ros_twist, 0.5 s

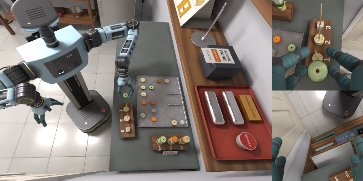R 302 -219 273, 0 0 -100, -39 92 0, 112, tips 19 -66 131, 19 66 131, -19 66 131, -19 -66 131. L 465 175 209, 55 -34 -77, -53 -85 -1, 24, tips 19 20 130, 19 -20 130, -19 -24 131, -19 25 131. Base. Camera 765 -105 1027, -31 38 -87, 68 73 8

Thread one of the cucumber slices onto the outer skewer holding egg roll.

right_twist: {linear: {x: -0.001, y: 0.001, z: 0.000}, angular: {x: 0.00, y: 0.00, z: 0.00}}
right_gripper: {position: 0.112}
right_thumb: {thumb_x: 0.000, thumb_y: 0.000, thumb_z: 0.000}
right_index: {index_x: 0.000, index_y: 0.000, index_z: 0.000}
right_middle: {middle_x: 0.000, middle_y: 0.000, middle_z: 0.000}
right_ring: {ring_x: 0.000, ring_y: 0.000, ring_z: 0.000}
left_twist: {linear: {x: 0.058, y: -0.026, z: -0.002}, angular: {x: 0.00, y: 0.00, z: 0.00}}
left_gripper: {position: 0.024}
left_thumb: {thumb_x: 0.000, thumb_y: 0.000, thumb_z: 0.000}
left_index: {index_x: 0.000, index_y: 0.000, index_z: 0.000}
left_middle: {middle_x: 0.000, middle_y: 0.000, middle_z: 0.000}
left_ring: {ring_x: 0.000, ring_y: 0.000, ring_z: 0.000}
cmd_vel: {linear: {x: 0.000, y: 0.000}, angular: {z: 0.000}}
